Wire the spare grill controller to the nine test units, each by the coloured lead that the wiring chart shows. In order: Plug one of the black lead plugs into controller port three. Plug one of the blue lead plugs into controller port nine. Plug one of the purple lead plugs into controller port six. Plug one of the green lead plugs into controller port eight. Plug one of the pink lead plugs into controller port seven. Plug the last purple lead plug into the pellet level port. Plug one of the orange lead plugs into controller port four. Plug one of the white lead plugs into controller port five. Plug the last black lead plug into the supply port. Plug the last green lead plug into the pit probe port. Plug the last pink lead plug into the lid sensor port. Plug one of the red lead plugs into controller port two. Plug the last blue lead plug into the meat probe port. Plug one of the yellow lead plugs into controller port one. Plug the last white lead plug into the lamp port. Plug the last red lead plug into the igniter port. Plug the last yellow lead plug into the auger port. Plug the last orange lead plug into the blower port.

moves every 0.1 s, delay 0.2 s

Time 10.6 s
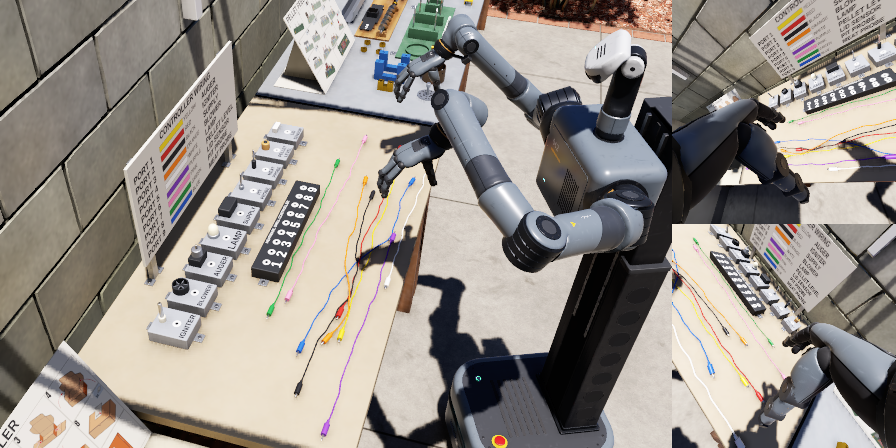C541 R567777707500600500401501487096t517487622i529606624m506607625r482607621e660784700 L548753575500600500599500512096t517513622i529394623m506393625r482393621e596721492

hold
Rm500498500
Rm500481499r501490501
Rm500456486r504458495
Ri500499500m500445464r505437468
Rm500460458r503450449
Rm500483470r501478455
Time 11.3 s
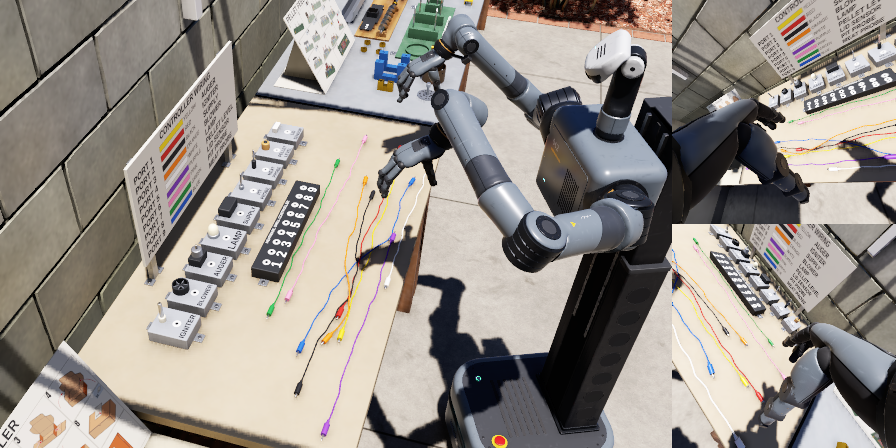C541 R567777707500600500401500487085t517487622i529606624m506572617r485576620e660784700 L548753575500600500599500512096t517513622i529394623m506393625r482393621e596721492

hold
Rm500498493r500500492
Rm500499495
hold
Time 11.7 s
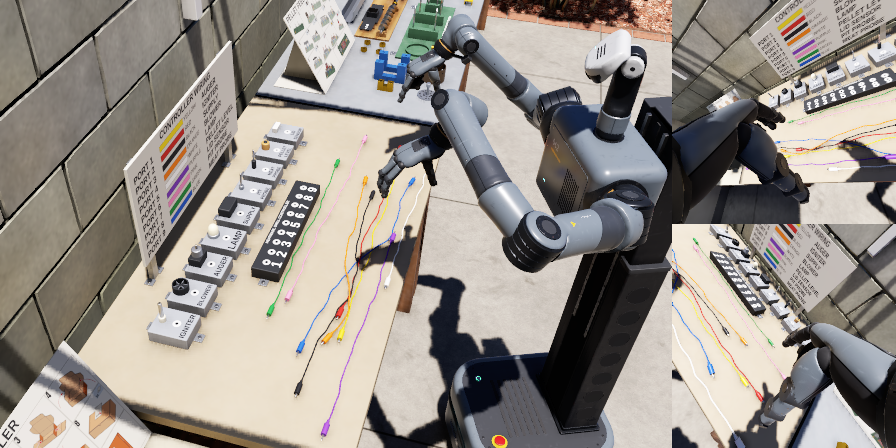C541 R567777707500600500401500487071t517487622i529605624m506544579r487540569e660784700 L548753575500600500599500512096t517513622i529394623m506393625r482393621e596721492

Lr501511502
Lr504542495
Lr505563468
Lr503550450
